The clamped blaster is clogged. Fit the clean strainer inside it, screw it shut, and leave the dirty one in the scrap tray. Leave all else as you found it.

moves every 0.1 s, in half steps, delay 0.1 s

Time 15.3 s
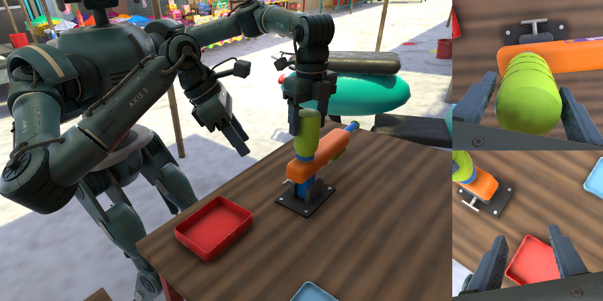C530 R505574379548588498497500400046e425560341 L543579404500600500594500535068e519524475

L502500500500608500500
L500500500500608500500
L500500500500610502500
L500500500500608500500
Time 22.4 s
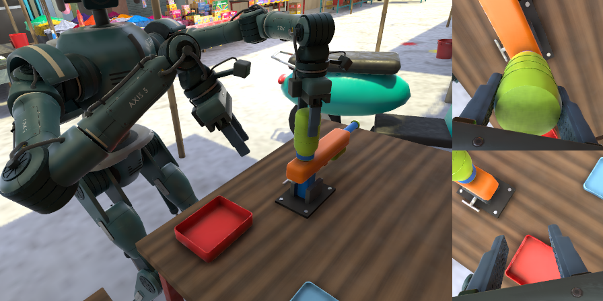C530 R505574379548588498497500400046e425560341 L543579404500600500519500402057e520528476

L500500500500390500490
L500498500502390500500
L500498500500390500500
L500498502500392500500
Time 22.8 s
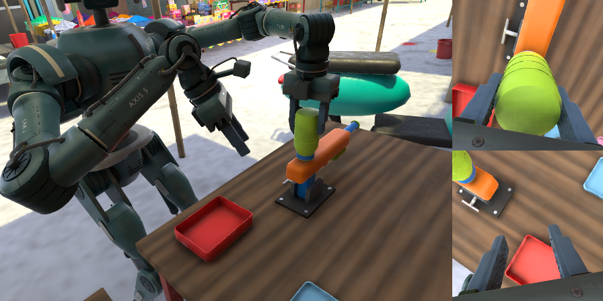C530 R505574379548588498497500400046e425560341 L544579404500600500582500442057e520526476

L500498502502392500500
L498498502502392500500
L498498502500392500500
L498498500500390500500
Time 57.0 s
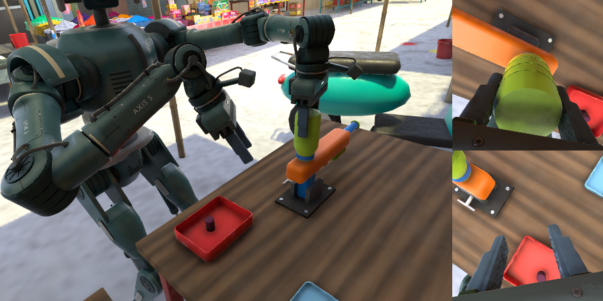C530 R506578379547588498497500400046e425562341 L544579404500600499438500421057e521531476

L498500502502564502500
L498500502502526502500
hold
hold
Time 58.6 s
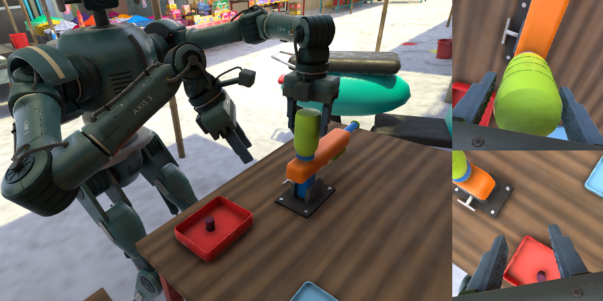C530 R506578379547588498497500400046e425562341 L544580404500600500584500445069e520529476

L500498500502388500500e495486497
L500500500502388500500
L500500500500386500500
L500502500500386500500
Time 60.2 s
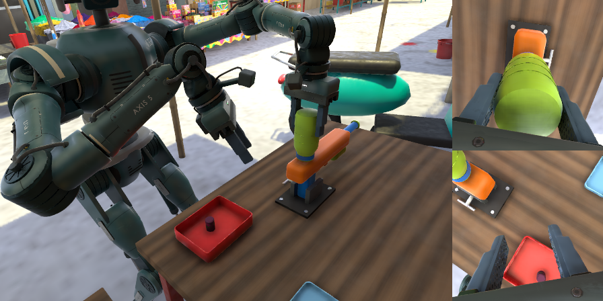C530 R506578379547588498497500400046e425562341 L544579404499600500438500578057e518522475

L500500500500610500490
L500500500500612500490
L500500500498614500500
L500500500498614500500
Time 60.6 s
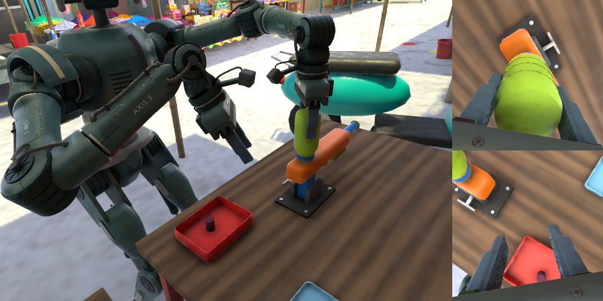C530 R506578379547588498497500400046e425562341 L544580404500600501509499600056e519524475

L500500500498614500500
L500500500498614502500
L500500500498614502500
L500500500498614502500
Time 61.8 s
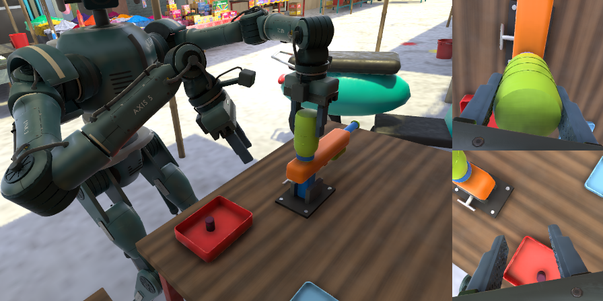C530 R506578379547588498497500400046e425562341 L544580404501600500556499417056e521529476

L498500500500614502500
L498498500502614502500
L498498500502616502500
L498498500502616502500
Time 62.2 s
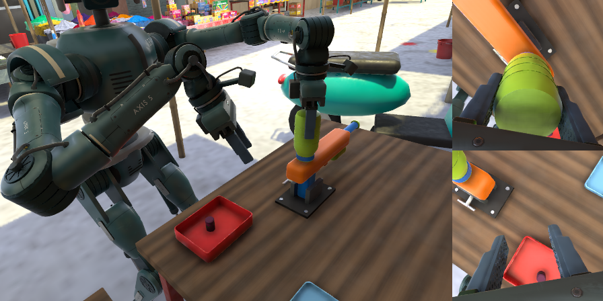C530 R506578379547588498497500400046e425562341 L544580404500600499478499402056e521530476

L498498502502616502500
L498498502502608502500
L498498502502568502500
L498498502502528500500
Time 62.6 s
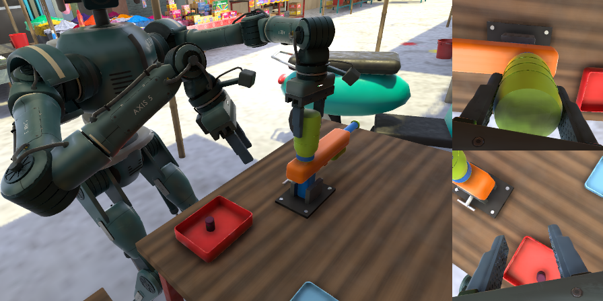C530 R506578379547588498497500400046e425562341 L544580404500600499416499446056e521531476

hold
hold
L500498502502454500512
L500498502502410502500
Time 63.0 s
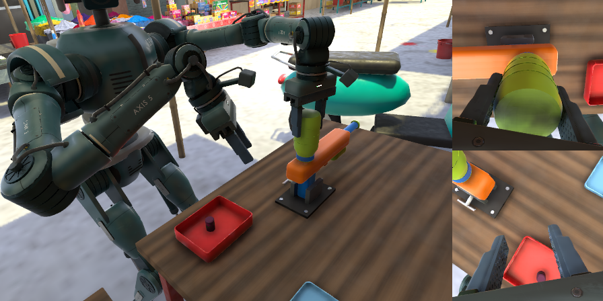C530 R506578379547588498497500400046e425562341 L544580404500600499414499449056e521531476

L498498500502388502500
L500502500502388500500
L500502500502390500500
L500500500500388500500e498488500
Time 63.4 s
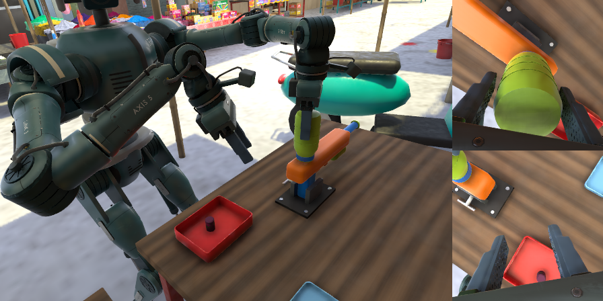C530 R506578379547588498497500400046e425562341 L544580404500600500476500403068e521531476

L500500500500390500500
L500500500502390500500
L500500500502390500500
L500500500500390500500
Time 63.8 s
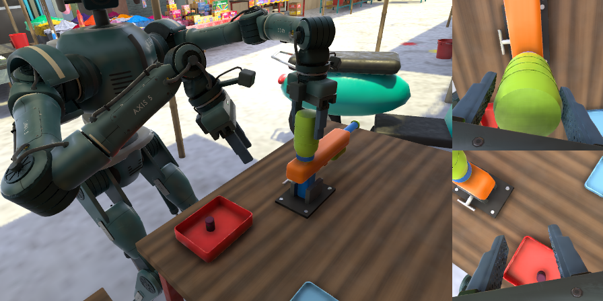C530 R506578379547588498497500400046e425562341 L544580404499600501552501415068e520529475

L500500500500390500500
L500500500500388500500
L500498500502390498500
L500500500502390500500
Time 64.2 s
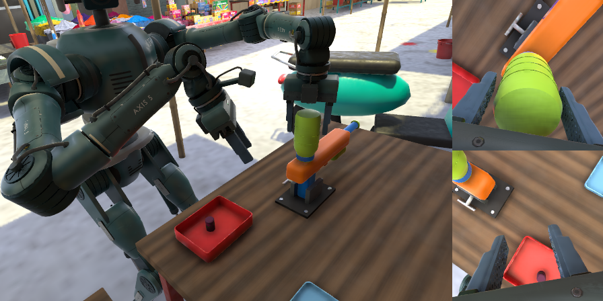C530 R506578379547588498497500400046e425562341 L544580404499600500597501477068e520528475

L500500500500388500500
L500500500500390500500
L500500500500388500500
L500500500502390500500
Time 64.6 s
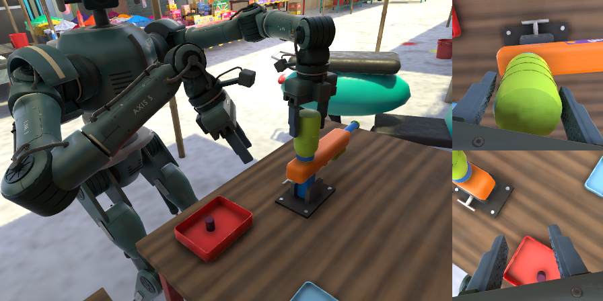C530 R506578379547588498497500400046e425562341 L544580404499600500584500554068e520527476

L500500500502390500500e496488499
L500500500502390500500
L500500500500388500500
L500500500500388500500
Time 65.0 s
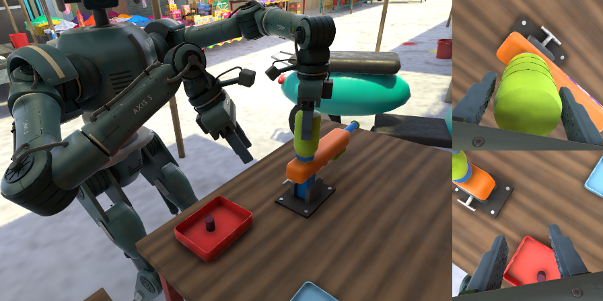C530 R506578379547588498497500400046e425561341 L544580404499600500520500598068e519525475

L500500500502390500500
L500500500502390500500
L500500500502390500500
L498500500500388500500e494482501
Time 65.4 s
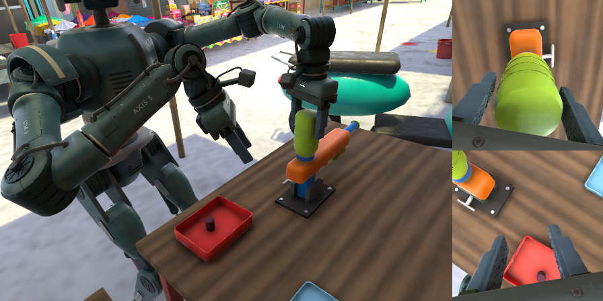C530 R506578379547588498497500400046e425562341 L544580404499600500444499583068e519524475

L500500500502388500500
L500500500502396500460
L500500500500432500460
L500500500500470500460
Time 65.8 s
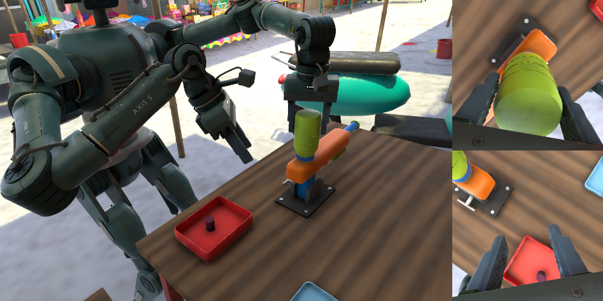C530 R506578379547588498497500400046e425562341 L544580404499600500402499522058e518521474

L500500500500492500490
L500500500500500500490
L500500500500502500490
hold
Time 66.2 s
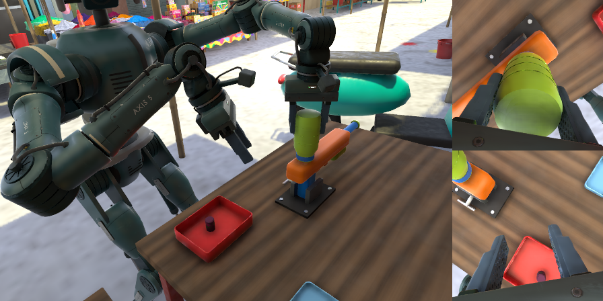C530 R506578379547588498497500400046e425562341 L544580404499600500401499515057e518521474

L500500500500500500500
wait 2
L500500500500542500500
L500500500500584500500
L500500500498604500500
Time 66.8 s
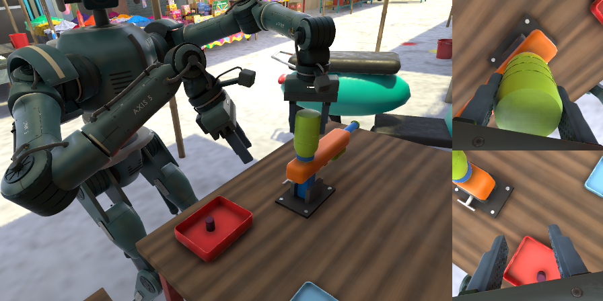C530 R506578379547588498497500400046e425562341 L544580404499600500406499535057e518521474

L500500500498602500500
L500500500498604500500
L500500500498604500500
L500500500498604500500
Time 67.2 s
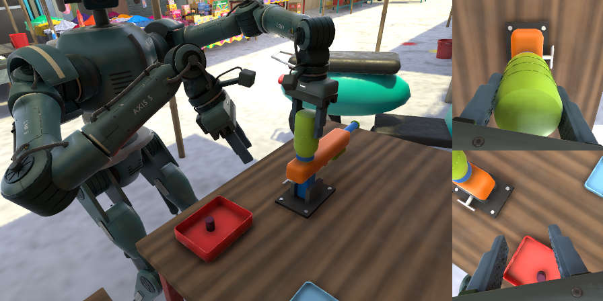C530 R506578379547588498497500400046e425562341 L544580404500600501455499589057e519523475

L500500500498602502500
L500500500498604502500
L498500500498604502500
L498500500498606502500
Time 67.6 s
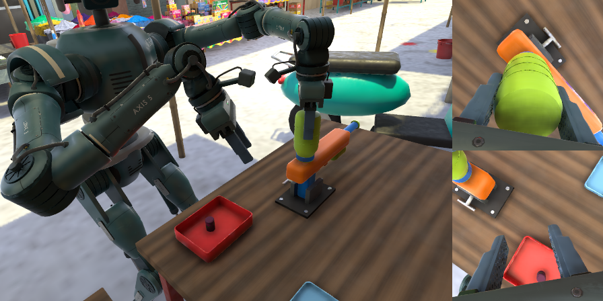C530 R506578379547588498497500400046e425562341 L544580404501600501527499596057e519525475

L498500500498604502500
L498500500499604504500
L498500500499604504500
L498500500501604504500
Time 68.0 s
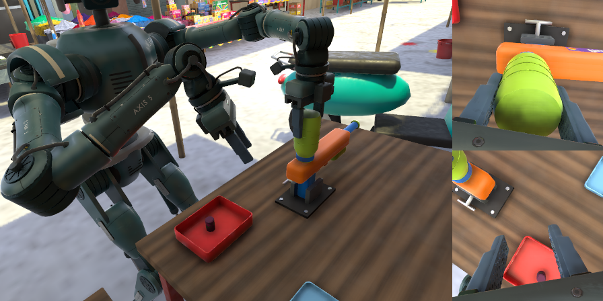C530 R506578379547588498497500400046e425562341 L544580404501600500586499552057e520527476

L498500500501600504500
L498500500501584504500
L498500500501568504500
L498500500501556504500
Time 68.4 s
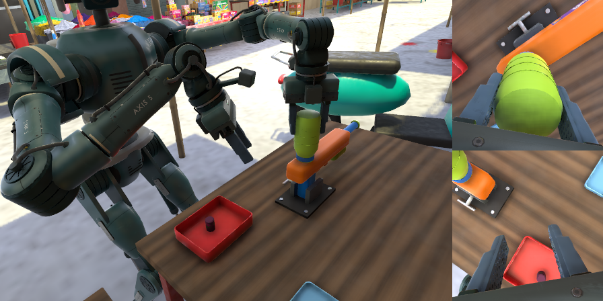C530 R506578379547588498497500400046e425562341 L544581404501600500599499489057e521528476

L498500500501554504500
L498500500501554504500
L498500500501556504500e497496496
L498500500501556504500
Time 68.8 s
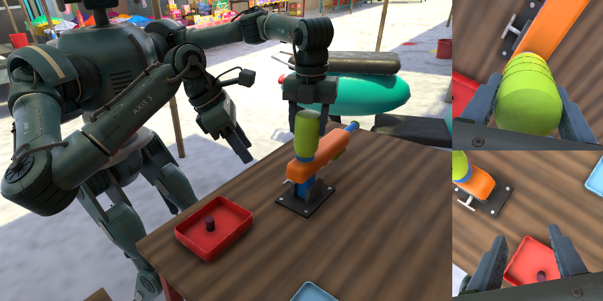C530 R506578379547588498497500400046e425562341 L544581404501600500588499453057e521529476

L498500500500554502500
L500500500500494500500
hold
hold
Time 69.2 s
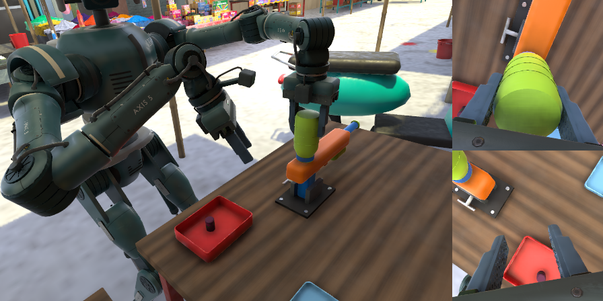C530 R506578379547588498497500400046e425562341 L544581404500600500582500442057e521529476

L500500500500498500500
hold
R500500500500500500540 L500500500500498500540
R500500500500500500540 L500500500500498500540
R500500500500500500540 L500498500500498500540
R500500500500500500540 L500486500500498500540
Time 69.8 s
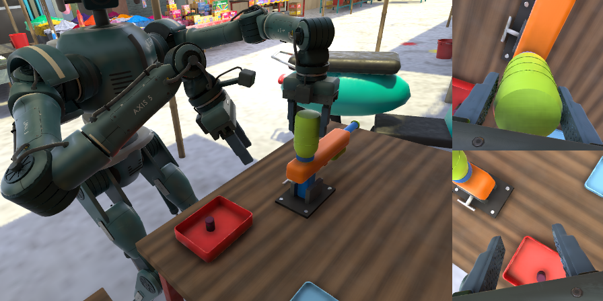C530 R506578379547588498497500400059e425562341 L544581404500600500582500443068e521529476

R500500500500500500540 L500466500500498500533
R500500500500500500533 L500438500
L498418502
L491424518500496500500
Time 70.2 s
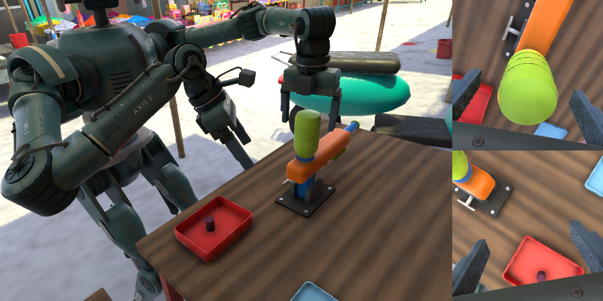C530 R506578379547588498497500400095e425562341 L544574404500600500583500444104e520525475

L483442540500492498500
L473462569500484500500
L463472589500478500500
L456476598500476500500
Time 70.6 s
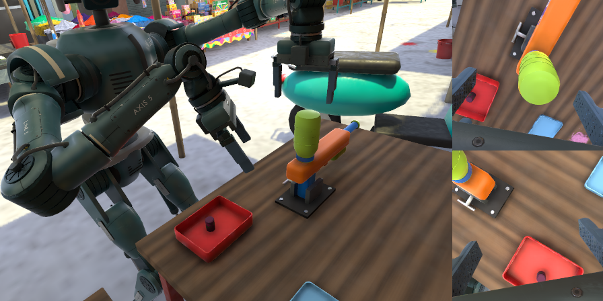C530 R506578379547588498497500400110e425562341 L540561412501600499586499449110e521519484

L458478596500478502500
L466482576502482502500e501484577
L478488551502486502500
L487494525
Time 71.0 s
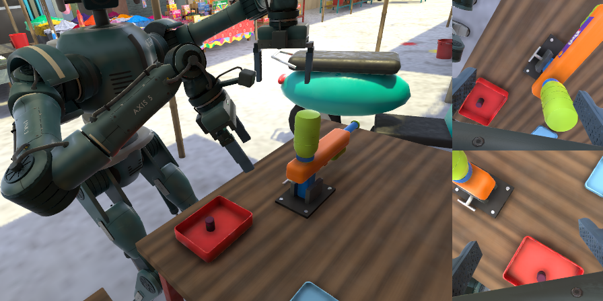C530 R506578379547588498497500400110e425562341 L532556431501600499593499463110e523515505

L496500509
hold
hold
hold
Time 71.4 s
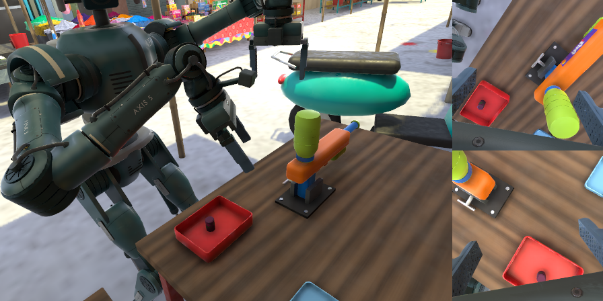C530 R506578379547588498497500400110e425562341 L531556434500600500594500466110e523515508

hold
hold
hold
hold
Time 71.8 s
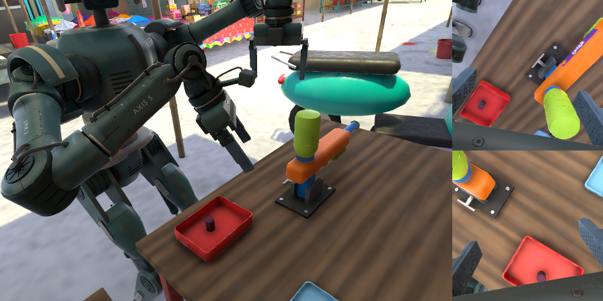C530 R506578379547588498497500400110e425562341 L531556434500600500594500466110e523515508

hold
hold
hold
hold
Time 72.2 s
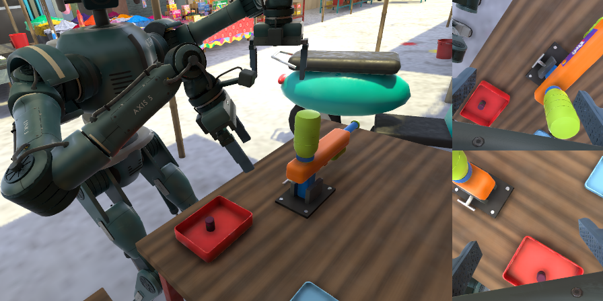C530 R506578379547588498497500400110e425562341 L531556434500600500594500466110e523515508

done
